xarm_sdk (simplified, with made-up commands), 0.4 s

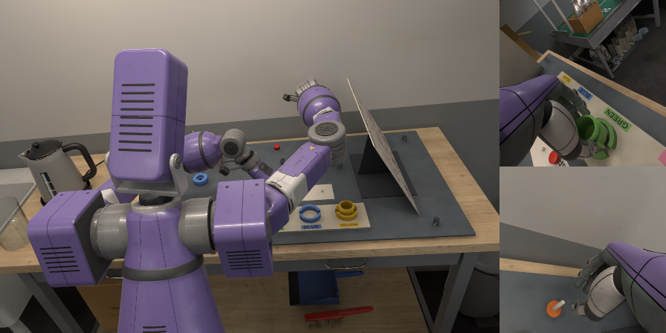R 696 -408 115, 0 0 -100, 86 -51 0, 17, tips 15 31 124, 24 63 126, 6 63 125, -10 40 66. L 337 -229 82, 0 1 -100, 34 94 1, 37, tips 15 -20 124, 25 -71 126, 6 -72 125, -10 -43 56. Base. Camera -505 -285 855, 80 10 -59, 3 -99 -12
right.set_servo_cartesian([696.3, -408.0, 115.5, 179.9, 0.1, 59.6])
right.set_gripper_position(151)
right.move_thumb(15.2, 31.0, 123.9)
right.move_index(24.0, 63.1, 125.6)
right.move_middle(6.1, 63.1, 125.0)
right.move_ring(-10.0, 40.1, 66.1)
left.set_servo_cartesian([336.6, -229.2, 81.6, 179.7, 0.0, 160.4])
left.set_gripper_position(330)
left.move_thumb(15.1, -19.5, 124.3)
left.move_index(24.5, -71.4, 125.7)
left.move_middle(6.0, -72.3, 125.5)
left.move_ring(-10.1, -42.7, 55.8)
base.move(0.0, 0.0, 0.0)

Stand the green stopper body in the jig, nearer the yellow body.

right.set_servo_cartesian([696.2, -408.0, 115.7, 179.9, 0.1, 59.6])
right.set_gripper_position(152)
right.move_thumb(15.3, 30.8, 124.0)
right.move_index(23.6, 63.3, 125.1)
right.move_ring(-10.0, 40.7, 65.8)
left.set_servo_cartesian([338.2, -230.1, 72.9, 179.7, 0.0, 160.4])
left.set_gripper_position(199)
left.move_thumb(16.6, -37.0, 120.4)
left.move_index(23.4, -63.1, 124.1)
left.move_middle(5.8, -62.8, 122.1)
left.move_ring(-10.1, -42.7, 55.7)
base.move(-0.2, -0.3, 0.0)
